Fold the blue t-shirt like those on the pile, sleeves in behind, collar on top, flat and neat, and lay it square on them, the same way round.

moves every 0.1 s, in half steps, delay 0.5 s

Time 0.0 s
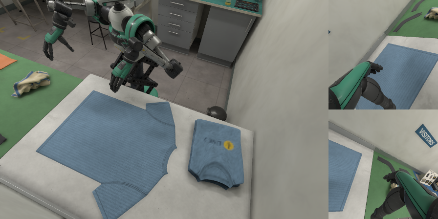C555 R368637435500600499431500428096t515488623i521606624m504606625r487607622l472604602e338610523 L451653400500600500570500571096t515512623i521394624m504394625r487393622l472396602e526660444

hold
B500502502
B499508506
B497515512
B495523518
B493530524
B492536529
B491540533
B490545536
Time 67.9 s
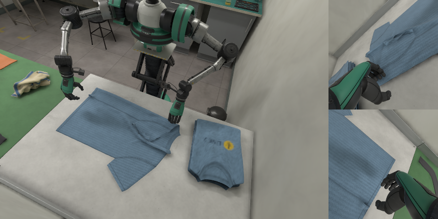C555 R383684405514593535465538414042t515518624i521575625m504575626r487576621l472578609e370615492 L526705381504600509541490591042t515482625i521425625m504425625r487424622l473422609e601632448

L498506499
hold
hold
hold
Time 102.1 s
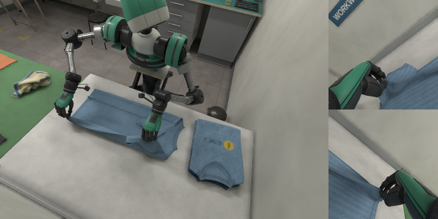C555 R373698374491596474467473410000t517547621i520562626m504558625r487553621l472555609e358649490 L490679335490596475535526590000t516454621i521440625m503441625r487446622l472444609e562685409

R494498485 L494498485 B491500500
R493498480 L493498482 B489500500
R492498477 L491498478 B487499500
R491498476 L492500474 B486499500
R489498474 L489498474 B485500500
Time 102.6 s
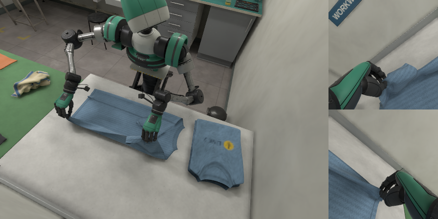C555 R372698374491596474467473410000t517547621i520562626m504558625r487553621l472555609e359649491 L490679334491597476535526590000t516454621i521440625m503441625r487446622l472444609e562685409

R489498472 L489498472 B484500500
R490500470 L490500470 B484500500
R489498472 L490498473 B484500500
R489500472 L490498473 B485500500
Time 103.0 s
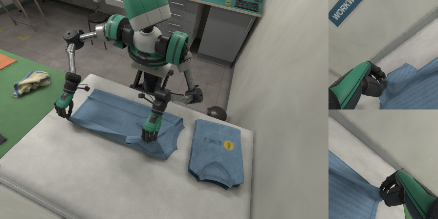C555 R372698374491596474467473410000t517547621i520562626m504558625r487553621l472555609e361650491 L490679335491597476535526590000t516454621i521440625m503441625r487446622l472444609e561684411

R491500476 L489500474 B486499500
R492500477 L490500477 B487499500
R491500478 L490500480 B488500500
R493498482 L495498484 B490500500
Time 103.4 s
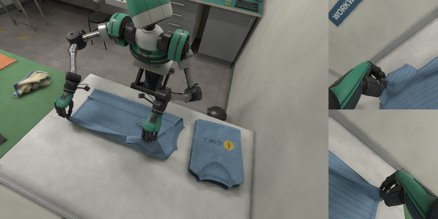C555 R373698374491596475467473410000t517547621i520562626m504558625r487553621l472555609e365651492 L490679335491597476535526590000t516454621i521440625m503441625r487446622l472444609e560683414

R497498488 L498500486 B493500499
R497500490 L497500490 B495500500
L496500495
hold
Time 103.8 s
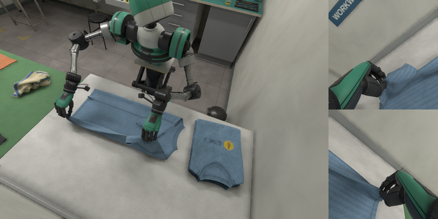C555 R373698375491596474467473410000t517547621i520562626m504558625r487553621l472555609e368652493 L490679335491597476535526590000t516454621i521440625m503441625r487446622l472444609e558682417

hold
hold
hold
hold
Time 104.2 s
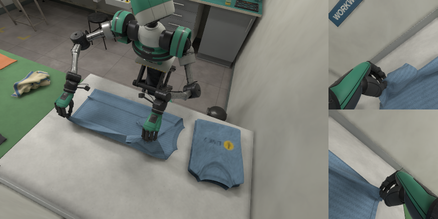C555 R373698375491596474467473410000t517547621i520562626m504558625r487553621l472555609e370652493 L490679335491596475535526590000t516454621i521439625m503441625r487446622l472444609e558681418

hold
hold
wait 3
R500498503 L502500507499500502500
R502498504 L505500516497500500500
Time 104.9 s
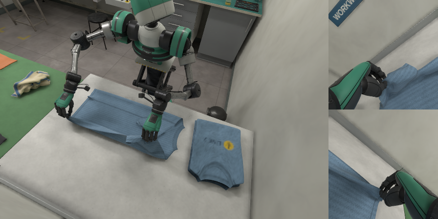C555 R373698375491596474467473410000t517547621i520562626m504558625r487553621l472555609e369652494 L490679335491596475535526590000t516454621i521439625m503441625r487446622l472444609e558681418

R504500508499500502500 L509500522496500502500
R503500510 L508500523496498502500
R503500510497500500500 L509504524496498502500
R504500508 L510506527494500501500
R503502510 L511508528494500501500
R503500510499500502500 L511508528493498502500m501509496
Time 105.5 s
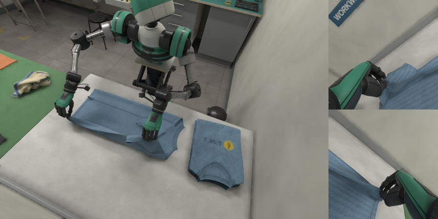C555 R373698375491596474467473410000t517547621i520562626m504558625r487553621l472555609e369652494 L491679337490596474535528589000t516454621i521439625m503441625r487446622l472444609e560682420

R504500511 L510508530495498504500
R504502511497500500500 L509510532495500504500
R504502511 L512512531494500501500
R504502511497500500500 L512512531494498501500
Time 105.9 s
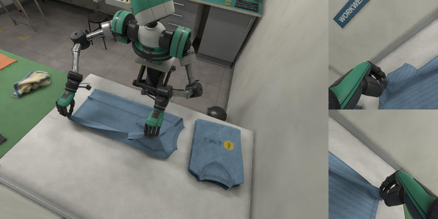C555 R374698377490596473467471410000t517547621i520562626m504558625r487553621l472555609e369652496 L493680342489595470534532589000t516454621i521439625m503441625r487446622l472444609e564685425

R503504512 L512516531493498502500
R503504512499500502500 L510518530493498502500
R503504510 L510520530494498501500
R503506510497500500500 L510524530494498501500
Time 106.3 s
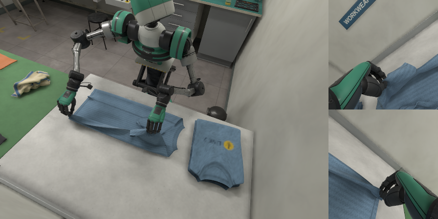C555 R374699379490595471467470411000t517547621i520562626m504558625r487553621l472555609e368653499 L495683349487593466533537587000t516454621i521439625m504441625r487446622l472444609e569688431

R503508510 L511526528493498502500
R503508510497500500500 L510526527493500502500
R504506508 L508526526494500501500
R504506508497500500500 L508526523496500502500
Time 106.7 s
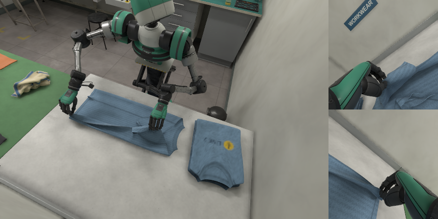C555 R375699381489595470467468411000t517547621i520562626m504558625r487553621l472555609e368653501 L497686355486591461531541586000t516454621i521439625m504441625r487446622l472444609e574690439

R504506508 L507526520496500502500
R502508507499500502500 L507526518494500501500
R501506506497500500500 L507524518494498501500
R501506506497500500500 L506524515496498502500
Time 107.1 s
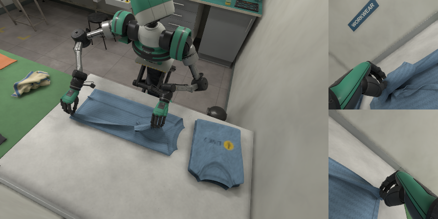C555 R376701383489594468467466412000t517547621i520562626m504558625r487553621l472555609e368653503 L499692361485589457530546584000t516454621i521439625m504441625r487446622l472444609e578692448

R502506507497500500500 L505522514496500502500
R504506505 L503522512494500501500e510498527
R502506504499500502500 L504520511e508498523
L504518508497500500500
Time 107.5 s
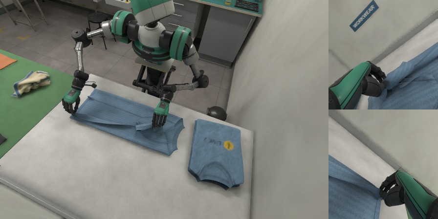C555 R376703384488594467468465412000t517547621i520562626m504558625r487553621l472555609e368654504 L500696365484587454529549582000t516454621i521439625m504441625r487446622l472444609e581693457

R502504501499500502500 L502510504
hold
R500500500
hold
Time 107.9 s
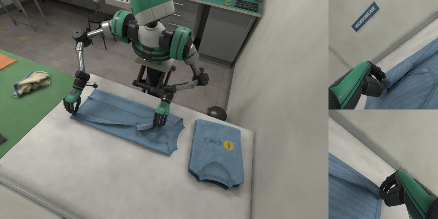C555 R376704386488593466468463413000t517547621i520562626m504558625r487553621l472555609e368654506 L501701367483585451528552581000t516454621i521439625m504441625r487446622l472444609e582693462

hold
hold
hold
hold
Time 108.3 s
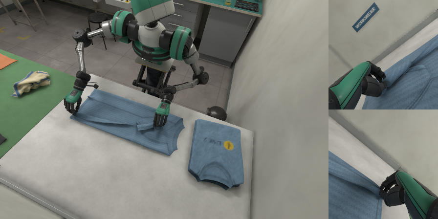C555 R377704386487593465468463413000t517547621i520562626m504558625r487553621l472555609e368655506 L502703368483585450528553580000t516454621i521439625m504441625r487446622l472444609e582693464

L502500507
R502500504501500498500 L504500511502500501500
L505500516503500500500
R502500504 L508500519
R502500504501500498500 L508498516503500500500
R501500506 L506498515
R501498506503500500500t501512494i500485495m501496498r500504500l500504500 L504500511507500498500t501487493i499513495m500505498r500497500l500497500
R504500505504500498500t499493501i501498498m501504499r500509500l500509501 L504498508508500496500t499506501i500501499m500496500r500492500l500493500
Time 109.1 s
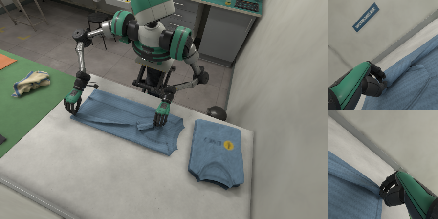C555 R377705386487593465468463413000t517547621i520562626m504558625r487553621l472555609e368654506 L502703370483585451528552581000t516454621i521439625m504441625r487446622l472444609e583693465

R504498505504500498500t498479504i501507500m500510500r500513500l500513500 L502496507510502497500t499520503i500492500m500490501r500487500l500490500
R502498507506500499500t498476504i500509500m500511500r501509500l500509500 L502498504510502497500t499522503i500490500m500490500r500489500
R502498507506500499500i500509501m500508501r500508500l501508499 L502498504510500497500t499518502r500492500l500492500
R501500506504500498500t500493500i500503500m500503500 L502498507508500496500t500507501i500497500m500498500l500494500
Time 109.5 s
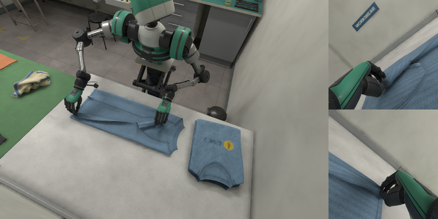C555 R377705387488593466467464413000t517547621i520562626m504558625r487553621l472555609e367654506 L504703373483586453528550582000t516454621i521439625m504441625r487446622l472444609e585692467

R501500506504500498500t500499500l500503500 L502496507508500496500
R502498507504500498500 L502496504510500497500t500499500
R504498505504500498500 L502496504510500497500
R502498507506500499500t500498500i500503500m500503500r500503500l500503500 L502498507510500497500t500502500i500497500m500497500r500497500l500497500
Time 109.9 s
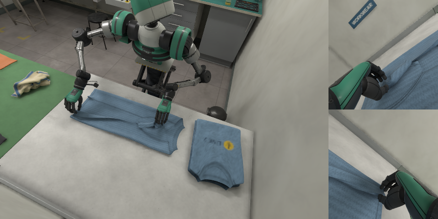C555 R378705388489595470467468411026t515527624i521568625m504568625r488566621l472568609e367653506 L504703374485590459530544585025t515472624i521432625m504432625r487433622l472434609e586690464

R504500511506500499500t500492500i500509500m500508500r500509500l500509500 L504498511510500497500t500508500i500492500m500492500r500491500l500491500
R506500515504500498500t500489500i500511500m500511500r500512500l501509500 L505498514510502497500t500512500i500489500m500489500r500488500l500488500
R508498519504500498500l501507500 L506496515511502496500r500491500
R509498522504500498500t500495500i500504500l500504500 L507496518514502495500t500505500
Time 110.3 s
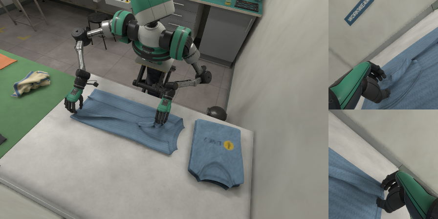C555 R378705390490596473467471410031t515524624i521569625m504570625r487570621l472572609e367653507 L505702376488593465531537588030t515476624i521431625m504431625r487430622l472429609e586690461

R509498524506500499500 L505494516514502495500
R510498527507500498500 L505494514514504495500
R511494528507500498500l500501500 L502490507516504495500
R511492528507500498500 L500486503516504495500e500488460
